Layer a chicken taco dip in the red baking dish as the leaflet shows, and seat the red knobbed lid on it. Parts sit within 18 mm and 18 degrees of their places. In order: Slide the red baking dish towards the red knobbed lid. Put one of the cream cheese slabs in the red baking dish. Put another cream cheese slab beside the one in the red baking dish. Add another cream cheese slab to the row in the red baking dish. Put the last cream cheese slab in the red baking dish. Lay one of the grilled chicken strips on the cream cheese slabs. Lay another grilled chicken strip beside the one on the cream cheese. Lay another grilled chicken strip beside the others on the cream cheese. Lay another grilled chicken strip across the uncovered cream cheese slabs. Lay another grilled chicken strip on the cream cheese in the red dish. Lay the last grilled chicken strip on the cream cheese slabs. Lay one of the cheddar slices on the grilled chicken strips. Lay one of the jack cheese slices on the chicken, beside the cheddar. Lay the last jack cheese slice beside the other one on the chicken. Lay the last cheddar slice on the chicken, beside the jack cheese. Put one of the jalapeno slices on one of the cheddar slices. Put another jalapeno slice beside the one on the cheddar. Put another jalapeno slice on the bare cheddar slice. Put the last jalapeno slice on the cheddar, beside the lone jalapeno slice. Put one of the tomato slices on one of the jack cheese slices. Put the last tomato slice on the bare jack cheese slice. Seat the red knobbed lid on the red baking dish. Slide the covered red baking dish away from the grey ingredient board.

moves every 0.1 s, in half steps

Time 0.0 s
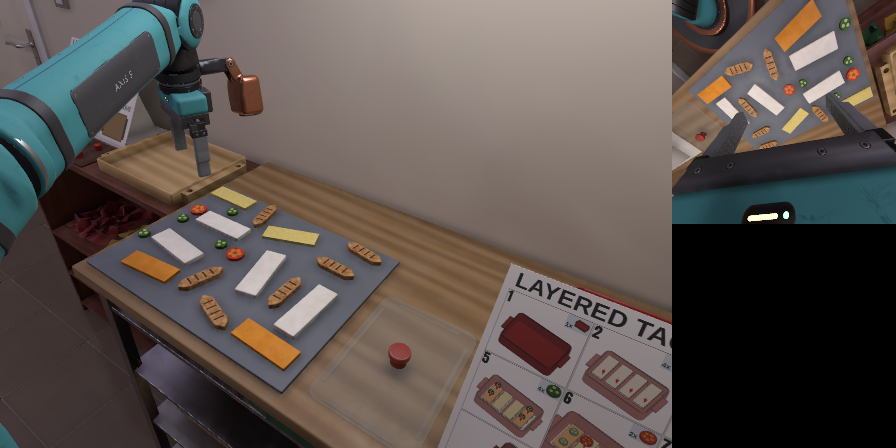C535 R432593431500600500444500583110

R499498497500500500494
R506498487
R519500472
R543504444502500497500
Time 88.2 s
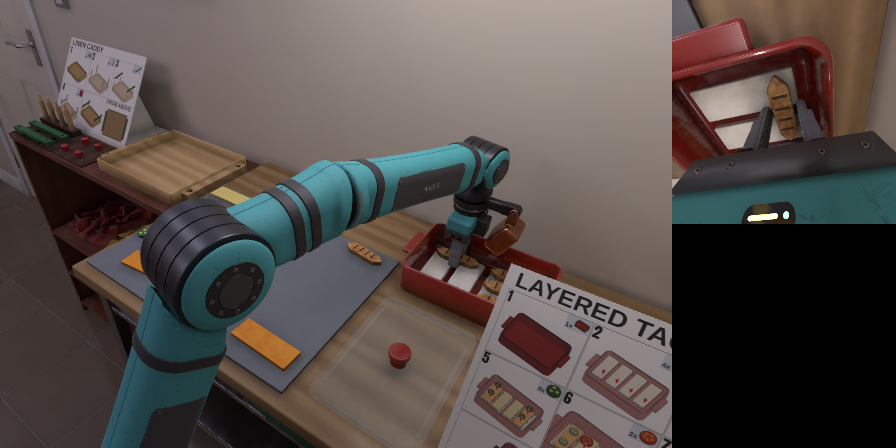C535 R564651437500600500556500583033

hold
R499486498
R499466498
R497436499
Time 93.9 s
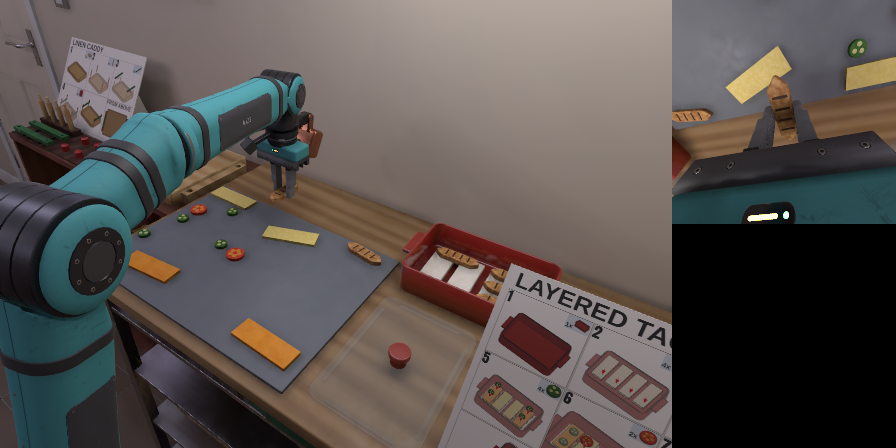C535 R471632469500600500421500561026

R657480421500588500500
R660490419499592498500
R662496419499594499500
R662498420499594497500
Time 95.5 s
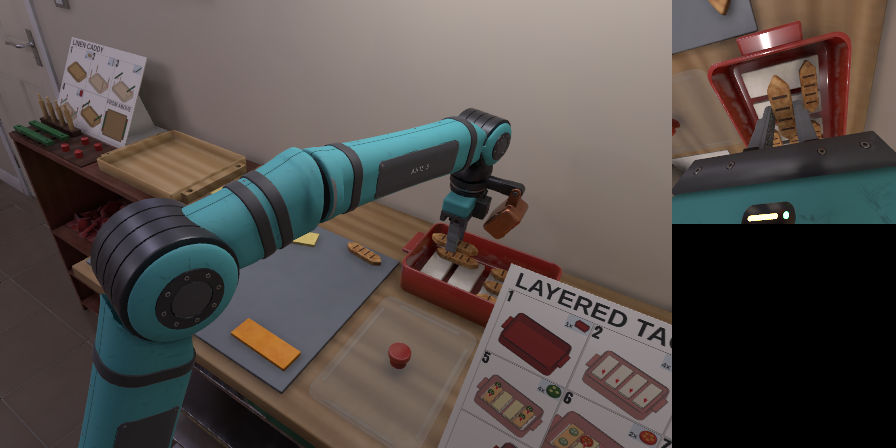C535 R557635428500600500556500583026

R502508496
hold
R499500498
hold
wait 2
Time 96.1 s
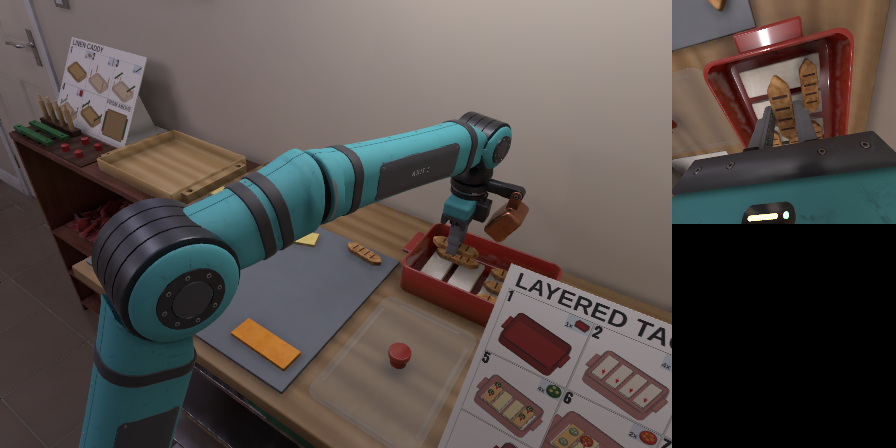C535 R557636428500600500556500583026

hold
R497498499
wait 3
R497514499
R497532502
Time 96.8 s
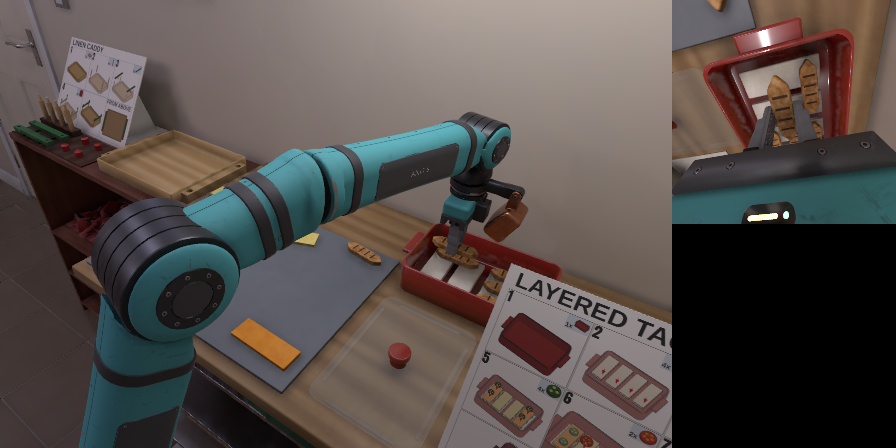C535 R557637428500600500556500583026

R497554502
R497564499
R499560498
R498548497
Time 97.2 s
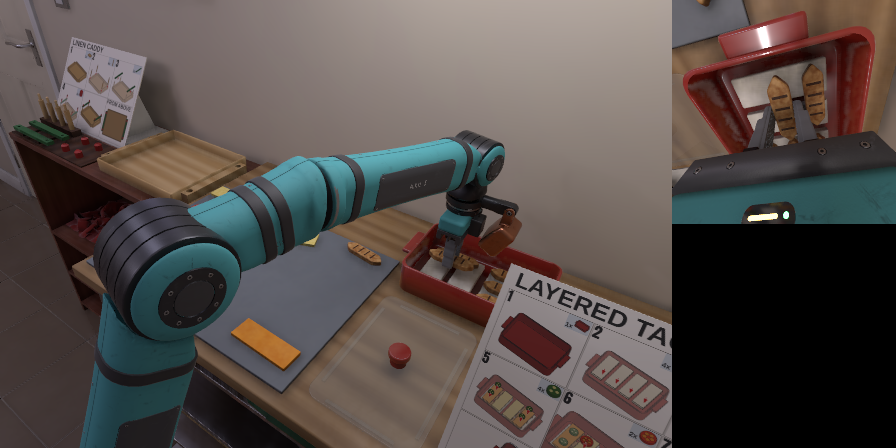C535 R557646428500600500556500583026

R499532498
R499520498
hold
hold
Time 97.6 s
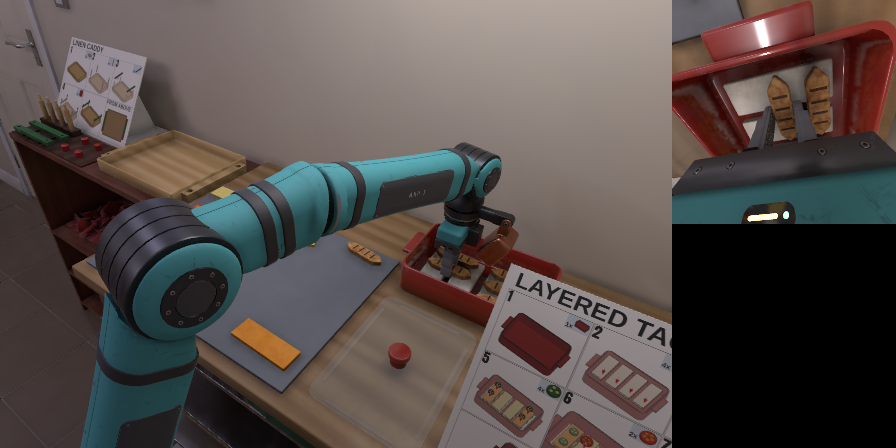C535 R557651428500600500556500583026

hold
hold
R499498498500500500507
hold
hold
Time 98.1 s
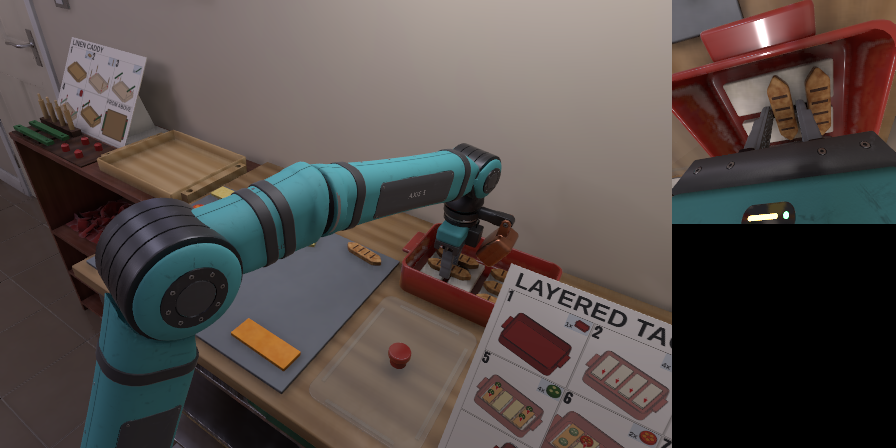C535 R557651428500600500556500583033

hold
R499486498
R499468498
R497438499
R494408499
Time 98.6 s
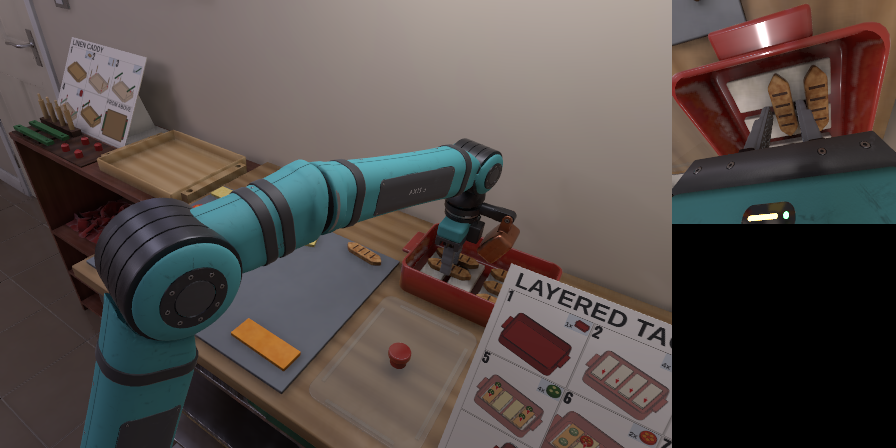C535 R557647428500600500556500583033

R476400507500502500500
R443412516500506500500
R404442529500510500500
R370472541500516500500
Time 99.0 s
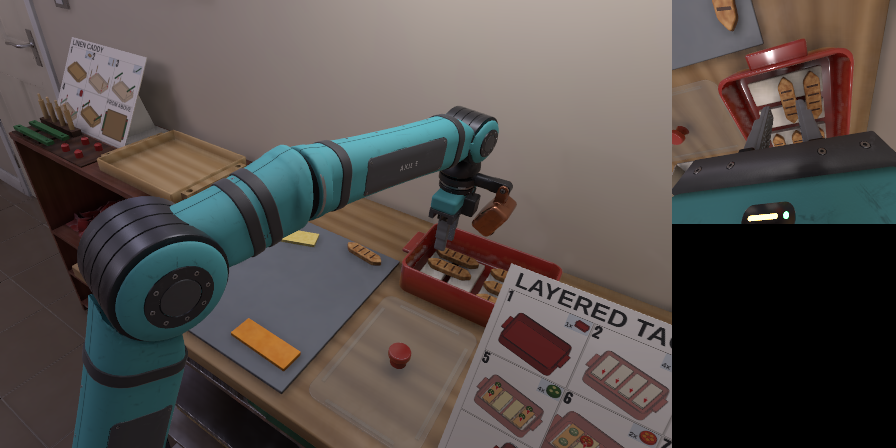C535 R550634430500600500558500581033

R349496546500518500511
R341512548501520502500
R352524545501518502500
R371536540501514502500
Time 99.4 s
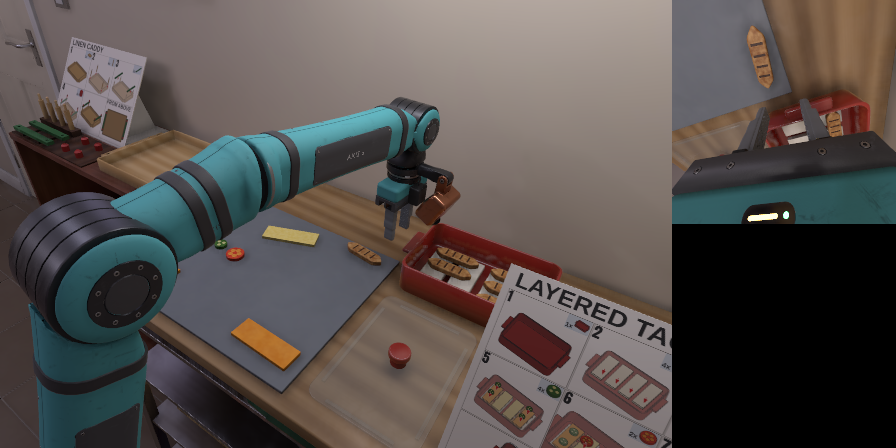C535 R526634438501600500566500575044

R405542528
R440540517
R470532506
R487522501
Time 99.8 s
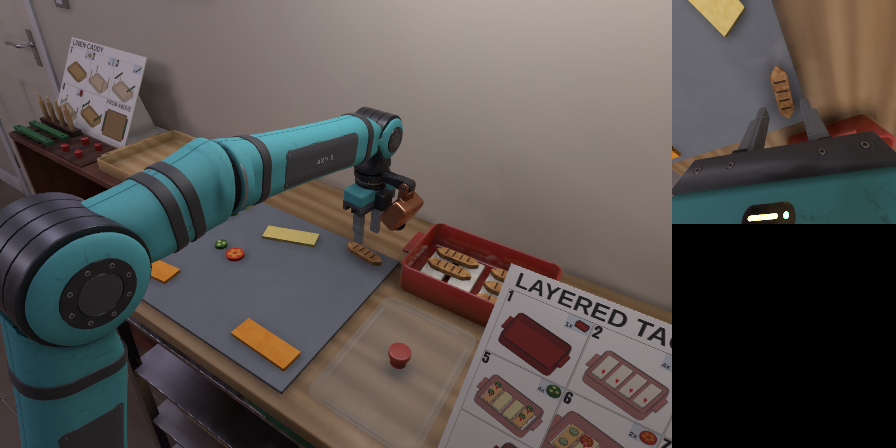C535 R514641442501600500569500573044

R496512498
hold
R500500497
hold
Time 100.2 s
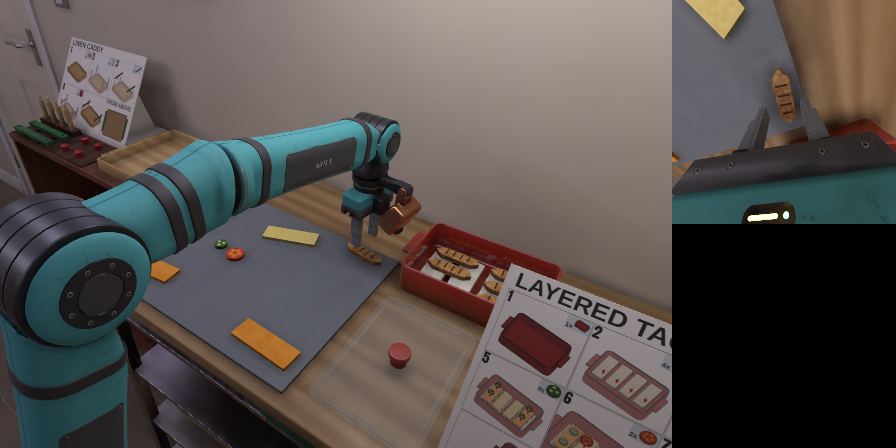C535 R513643442500600500569500573044

hold
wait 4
R500514497
R501530499
R501548499
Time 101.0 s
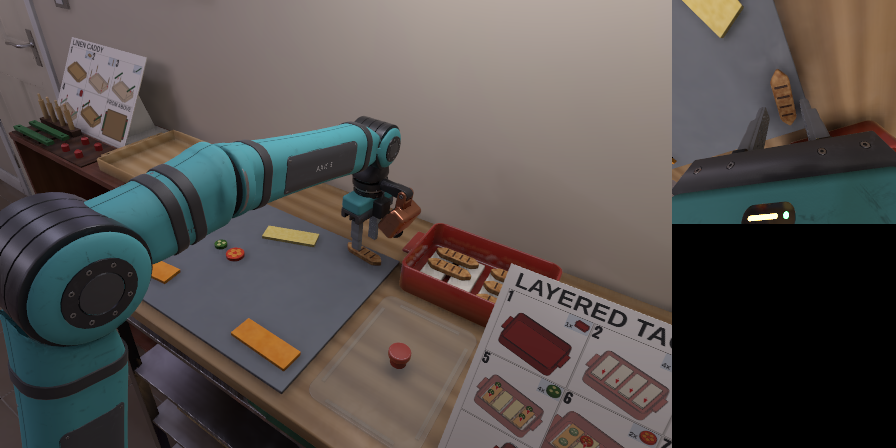C535 R513646442500600500569500573044

R501554499
R500544497
R499532496
hold
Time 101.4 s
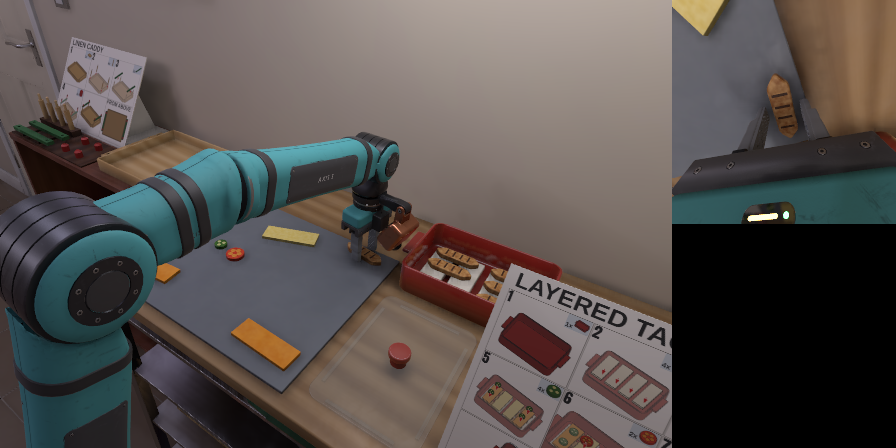C535 R513653442500600500569500573044

R500506497500502500479
R500500497
hold
R500498497500500500500
R500494497
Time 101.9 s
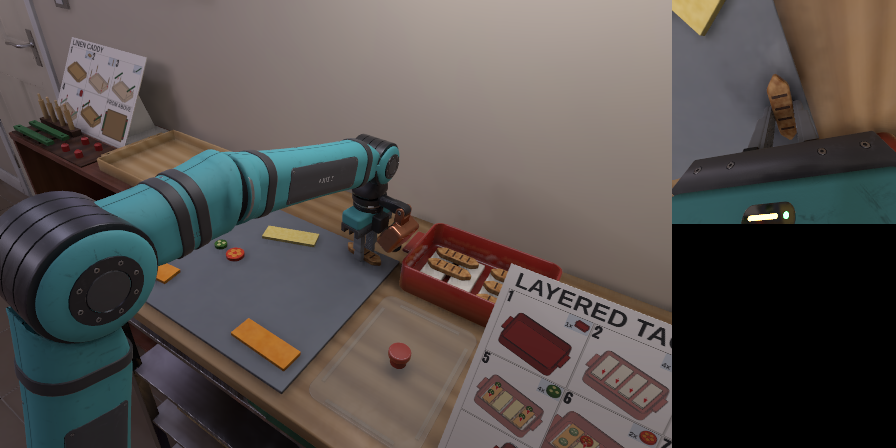C535 R514654442500600500569500572026

R499478499
R499454499
R500414497
R507384493
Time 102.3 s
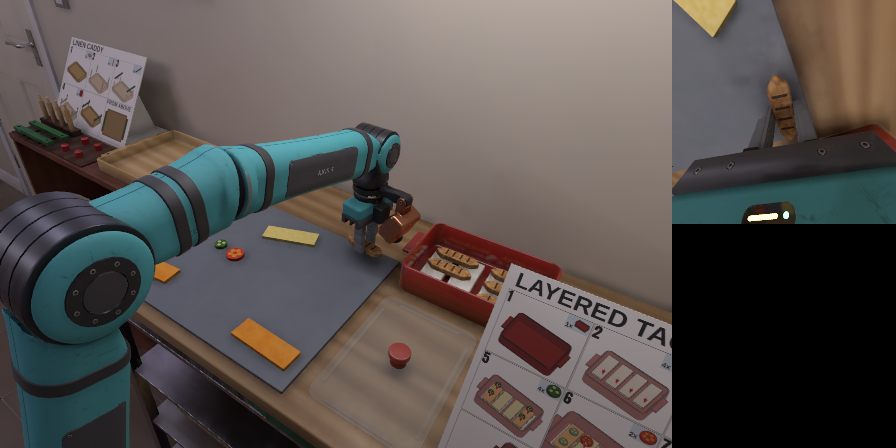C535 R514648442500600500569500572026

R527382479500496500500
R555400462500494500500
R589436440500488500500
R615466424500484500500
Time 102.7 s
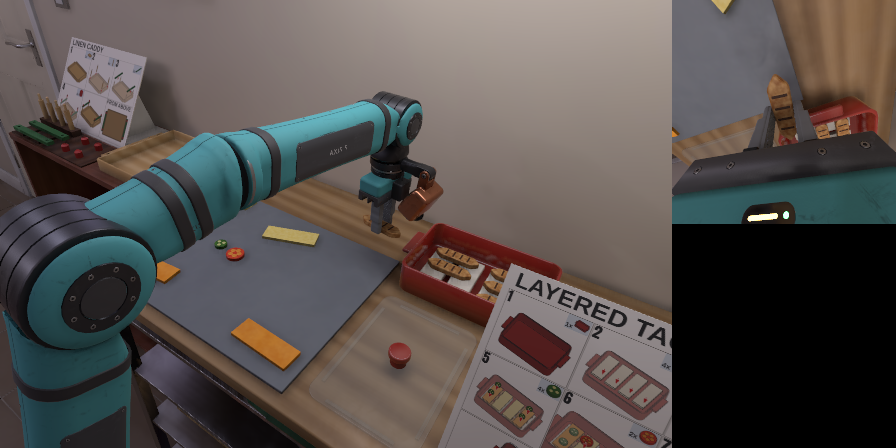C535 R523631436500600500566500575026

R631488412500480500500
R635500408499480498500
R621508417499484498500
R601518431499488498500
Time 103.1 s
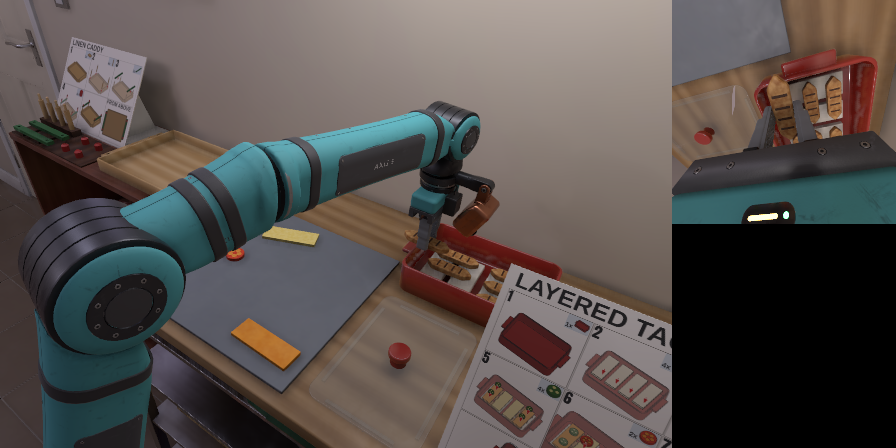C535 R544631423499600500558500581026

R569524452
R539526472
R517520486
R505514494
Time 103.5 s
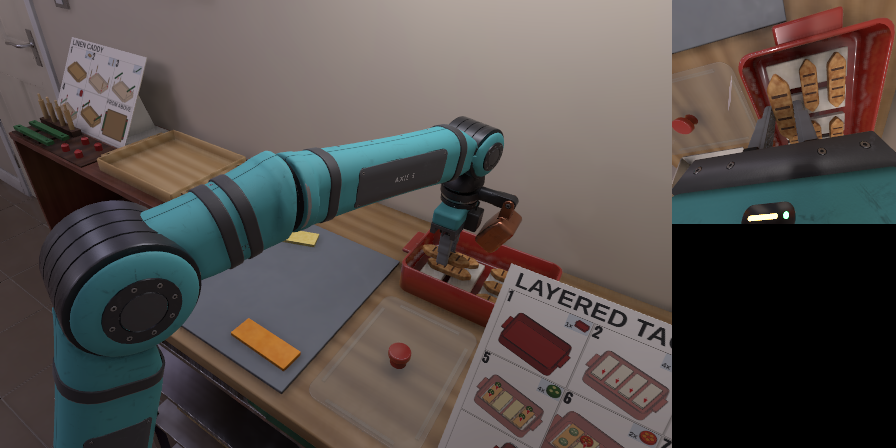C535 R551635418500600500556500583026

hold
R499502498
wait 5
R497498499
hold
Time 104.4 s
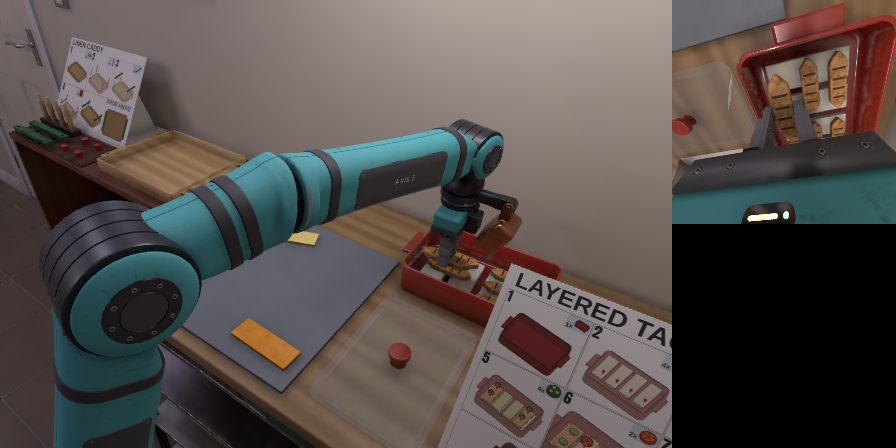C535 R551636418500600500556500583026

hold
R498514501
R498532501
R500554500
